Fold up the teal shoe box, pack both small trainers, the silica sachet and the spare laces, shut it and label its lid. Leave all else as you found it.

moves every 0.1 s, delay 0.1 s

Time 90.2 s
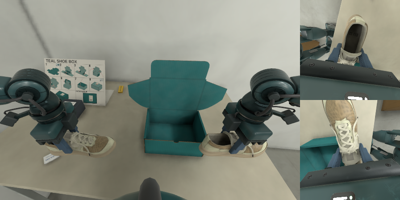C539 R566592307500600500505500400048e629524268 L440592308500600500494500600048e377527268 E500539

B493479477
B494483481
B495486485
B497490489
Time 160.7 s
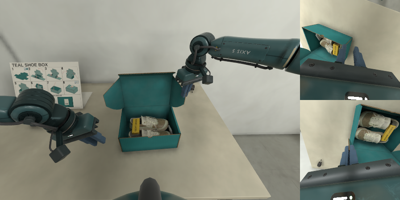C539 R541583361493599508414498449002e598524302 L460596312533593519407535492022e376532268 E500539

R513499511501479502500
R512500511501479502500
R510500511500481503500
R507500509500485503500
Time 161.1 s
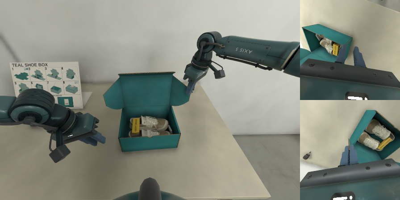C539 R546583365489599505435497424002e598527302 L460596312533593519407535492022e375532268 E500539

R504500505501492502500
R501500501501497502500
hold
hold
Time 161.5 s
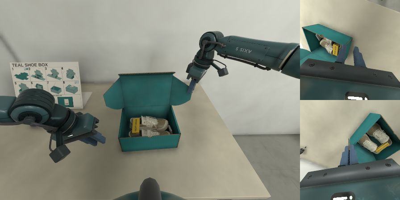C539 R548583367488599504444497417002e598528303 L460596312533593519407535492022e376532268 E500539

R499499500 L510501502498493499478
L520503504496485497500
L530505507494478496500
L536506509492472495500
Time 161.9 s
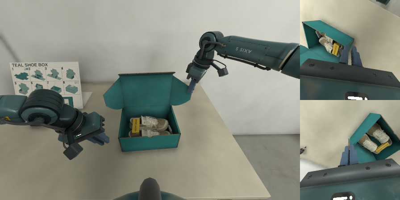C539 R548583367488599504444497418002e598528303 L466597313532592520410537477005e378531273 E500539

L539506509491469494500
L539505509491469494500
L539505510491469494500e539500537
L540506511492469494500e540502534
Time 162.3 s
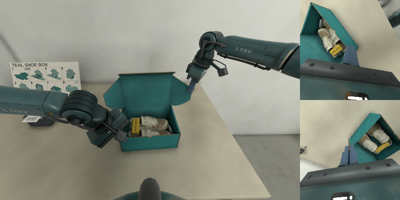C539 R548583367488599504444497418002e598528303 L482600317529593522432537436000e392530291 E500539

L540508514492470494500e540505530
L539509517493472494500
L534508518494477495500
L528508518496482496500e526516514
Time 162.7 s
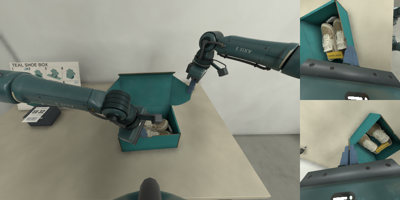C539 R548583367488599504444497418002e598528303 L500603324527593524469532411000e410532304 E500539

Re501498499 L525507518497485496500e520541509
L529509523497484496500e523572506
L534513532496481495500e537584500
L534519535495481496500e543566496
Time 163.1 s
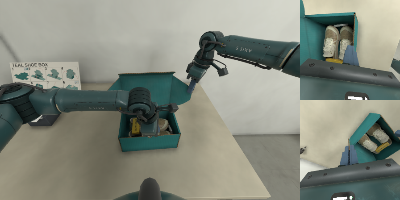C539 R548583367488599504443497418002e598528303 L512607333526593526494528404000e421550309 E500539

L529522535494484497500e541536497
L521525534494490497500
L512528533494497498500
L505529527495501499500
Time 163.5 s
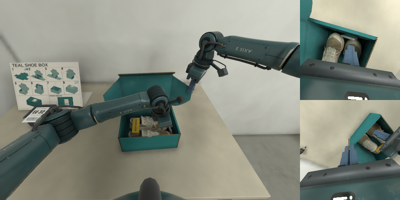C539 R548584367488599504444497418002e598528303 L523618348525594521514518403000e438570308 E500539

L501527519496502499500
L500524511497502499500
L500522505498501499500
L500518504
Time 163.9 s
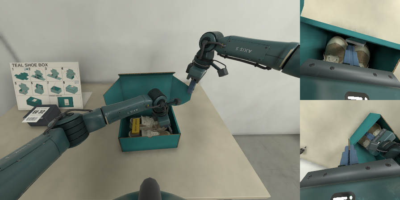C539 R548584367488599504444496418002e598528303 L524629355527595514513511401000e445573307 E500539

L498510506500500500500
L496503509
L494500509
L494498505
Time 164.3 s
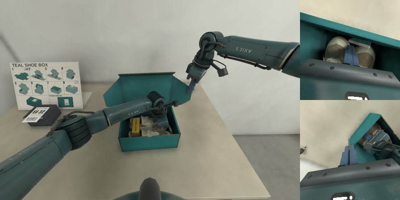C539 R548584367488599504443496418002e598528303 L523633357527595513513510401000e447574307 E500539

L497495500
L502489493499501500500
L506480486497501500500
L508474483496501500500
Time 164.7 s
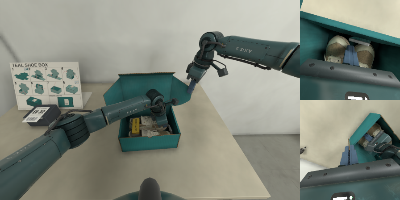C539 R548584367488599504443496418002e598528303 L523630356527596512512509401000e446573307 E500539

L508473483495502500500
L506480487
hold
L500498499499500500500
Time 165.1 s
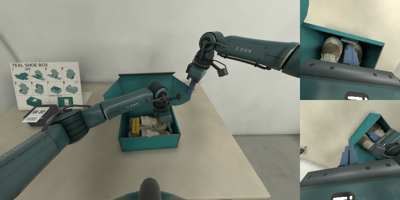C539 R548584367488599504443496418002e598528303 L526620350527596507510504401000e446570309 E500539

hold
hold
hold
L502502500499501500540
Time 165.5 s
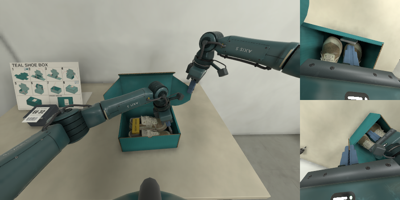C539 R548584367488599504443496418002e598528303 L525620350527596506510503401000e446570309 E500539

L503504500498501499540
L503504501497501499540
L503504501496501500540
L503503501496501500540
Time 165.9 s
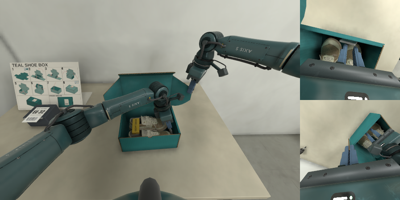C539 R548584367488599504443496418002e598528303 L527622350528596502509499400022e447570308 E500539

L503503501497501500540
L502504502497502500539
L503504501497502500500
L503505501497501499500
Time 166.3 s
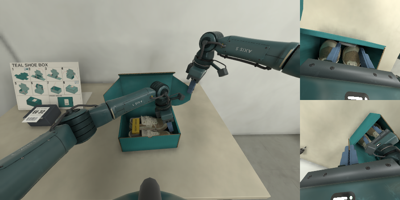C539 R548584367488599504443496418002e598528303 L528623351528596496506494400058e451570308 E500539

L503506501497501499500
L503510501497501500500
L502513501496501500500
L502514500496501500500
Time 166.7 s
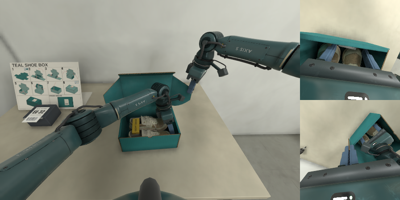C539 R548584367488599504443496418002e598528303 L529627351528595491505489401074e455570308 E500539

L502512500497501500500
L502507500498501500500
hold
L501500500
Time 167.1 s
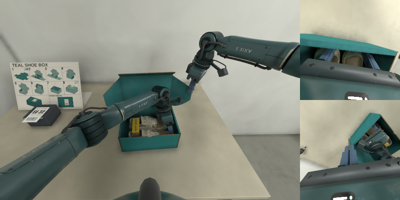C539 R548584367488599504443496418002e598528303 L529631351528595486504485401074e460571307 E500539

hold
L501500499500500500510
L501500496501499500500
L501500493502498500500
L501501492502497500500
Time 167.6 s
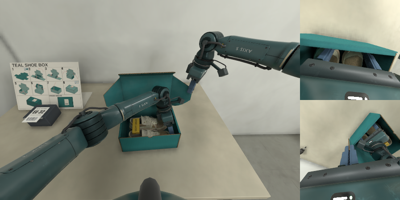C539 R548584367488599504443496418002e598528303 L530631351528595487505485401084e459571307 E500539

L501502494
L501505496500499500500
L500508499
L500509500
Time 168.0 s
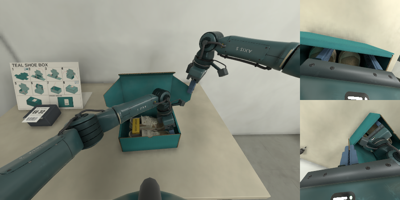C539 R548584367488599504443496418002e598528303 L530632348528595490508487401084e456573306 E500539

L500508500
L500505500
hold
L500500500
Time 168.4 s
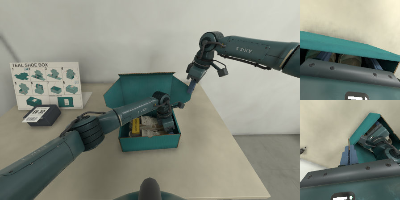C539 R548584367488599504443496418002e598528303 L530635348528595490508487401084e457574306 E500539

hold
L500500500500500500496
hold
L500500499500500500496
L500500498
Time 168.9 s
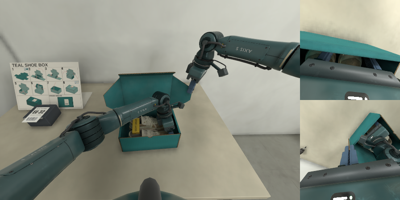C539 R548584367488599504443496418002e598528303 L530636348528595490508487401076e457574306 E500539

L500500498500500500496
hold
L500500499500500500496
L500500498
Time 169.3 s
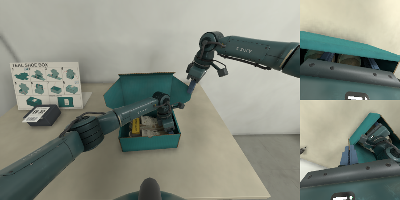C539 R548584367488599504443496418002e598528303 L530635348528595490508487401068e457574306 E500539

L500500498500500500496
hold
L500500499500500500496
hold
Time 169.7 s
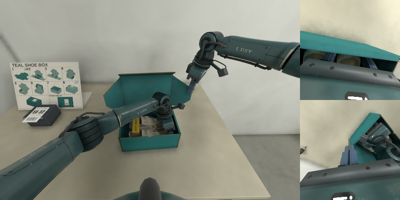C539 R548584367488599504443496418002e598528303 L530635347528595490508487401061e456575306 E500539

L500500499500500500496
hold
L500501500500500500496
L500501500
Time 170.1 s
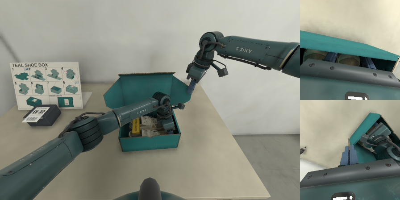C539 R548584367488599504443496418002e598528303 L530635347528595490508487401058e456575306 E500539

L500501500500500500496
hold
L500501500500500500496
hold
L500501500500500500506
hold
L500501500500500500506
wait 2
L500494500
